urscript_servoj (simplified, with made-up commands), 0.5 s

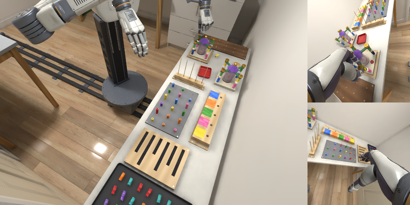R joints 91 46 -69 123 -114 97 -110, 503 -149 1088, 0 0 -100, 100 0 0, 96, tips 15 -12 123, 21 106 124, 4 106 125, -13 107 122, -28 104 102. L joints 74 97 -87 123 82 -42 4, 428 383 917, 0 0 -100, -91 41 0, 6, tips 14 -32 123, 15 -62 125, 7 -45 63, -10 -42 56, -22 -42 51. Torso joints 672. Base. Camera 1014 -471 1517, -44 38 -81, 61 79 4
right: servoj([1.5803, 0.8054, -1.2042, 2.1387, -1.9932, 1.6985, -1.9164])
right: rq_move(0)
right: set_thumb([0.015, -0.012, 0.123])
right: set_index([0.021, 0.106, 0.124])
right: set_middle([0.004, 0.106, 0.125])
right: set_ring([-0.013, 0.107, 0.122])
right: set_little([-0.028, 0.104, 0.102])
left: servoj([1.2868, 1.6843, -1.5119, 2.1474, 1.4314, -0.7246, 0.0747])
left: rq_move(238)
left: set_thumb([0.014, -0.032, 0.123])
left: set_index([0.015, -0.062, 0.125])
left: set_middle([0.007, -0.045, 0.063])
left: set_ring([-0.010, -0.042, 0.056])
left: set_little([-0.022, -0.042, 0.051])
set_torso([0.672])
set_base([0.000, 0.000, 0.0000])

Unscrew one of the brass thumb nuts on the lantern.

right: servoj([1.5833, 0.8042, -1.2023, 2.1360, -1.9900, 1.7005, -1.9184])
left: servoj([1.2747, 1.5703, -1.4976, 2.3375, 0.7839, -1.2074, 1.3519])
left: rq_move(255)
left: set_thumb([0.018, -0.046, 0.119])
left: set_index([0.017, -0.048, 0.120])
left: set_ring([-0.011, -0.043, 0.056])
set_torso([0.670])
set_base([0.000, 0.000, 0.0003])
